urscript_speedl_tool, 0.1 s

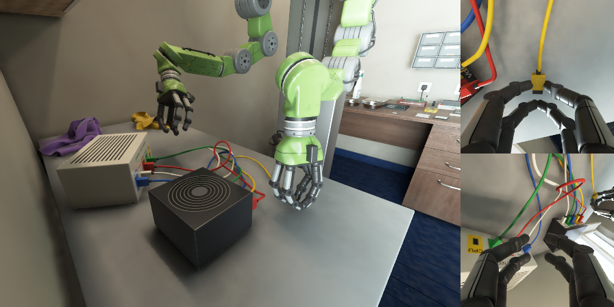R -165 183 595, 15 75 -64, 78 -49 -39, 24, tips 18 -20 147, 18 20 147, -18 20 146, -18 -20 146. L 140 287 378, 4 99 -13, 94 1 33, 14, tips 18 16 145, 18 -14 145, -18 -4 145, -18 6 145. Base. Camera 325, -1 41 91, 100 2 0

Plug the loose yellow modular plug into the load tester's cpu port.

speedl(in_tool([0.048, -0.014, -0.011, -0.39, -0.06, 0.31]), a=5) # right
rq_move(207) # right
set_thumb([0.000, 0.000, 0.000]) # right
set_index([0.000, 0.000, 0.000]) # right
set_middle([0.000, 0.000, 0.000]) # right
set_ring([0.000, 0.000, 0.000]) # right
speedl(in_tool([-0.005, 0.015, -0.207, 0.04, 0.05, 0.08]), a=5) # left
rq_move(255) # left
set_thumb([0.000, 0.020, 0.015]) # left
set_index([0.000, -0.026, 0.025]) # left
set_middle([0.000, -0.026, 0.026]) # left
set_ring([0.000, 0.026, 0.025]) # left
set_base([0.000, 0.000, 0.00])
